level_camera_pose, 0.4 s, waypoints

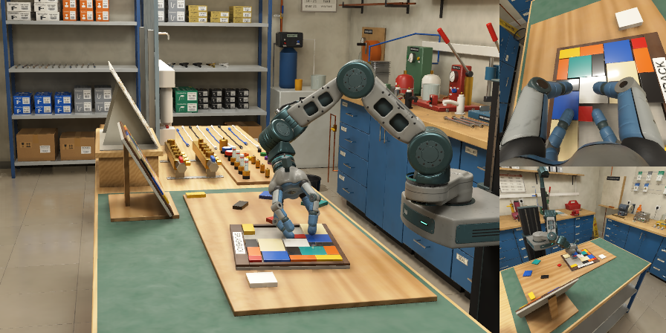R 132 504 1609, 23 75 -63, -63 60 49, 56, tips 0 -37 157, 38 0 157, 0 38 158, -37 0 157. Base. Camera 563, 0 22 98, 100 -1 0
R533626652523575437437560549056t500500500i500500500m500500500r500500500 B500500500

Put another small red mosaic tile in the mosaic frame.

R530621650523575437437560549055
